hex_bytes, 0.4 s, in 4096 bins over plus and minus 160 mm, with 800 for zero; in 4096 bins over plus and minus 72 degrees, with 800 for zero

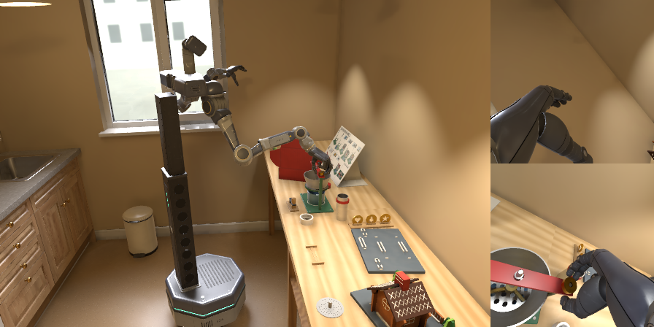R 359 716 1658, 0 100 0, 97 0 -26, 35, tips 15 22 124, 24 72 125, 7 72 125, -10 40 62, -22 39 57. L -43 342 2514, 57 64 51, -48 76 -43, 96, tips 15 12 123, 21 -106 124, 4 -106 125, -13 -107 122, -28 -104 102. Base. Camera 942, -1 37 93, 100 4 0

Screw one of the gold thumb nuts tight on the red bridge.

8048097FA7F57F8373A258008008008008008008008008007FF7FD8157F57FD81E8048007FD800800800000800800800800800800800800800800800800800800800800800800
